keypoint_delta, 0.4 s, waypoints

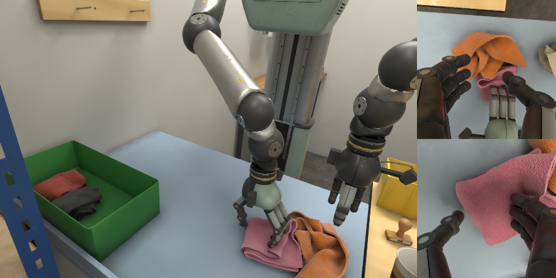R 149 473 472, 6 100 -5, 79 -8 -61, 67, tips 0 -43 145, 23 42 146, 0 42 147, -23 45 146. L 306 363 425, 0 100 0, -55 0 -83, 46, tips 0 32 145, 23 -31 147, 0 -31 147, -23 -31 147. Base. Camera 506, 2 44 90, 100 -5 0

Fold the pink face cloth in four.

R503500497495502503509498493t500496500i500504500m500504500r500503500 L499500500498501497503501504t500500500i500500500m500500500r500500500 B500500500
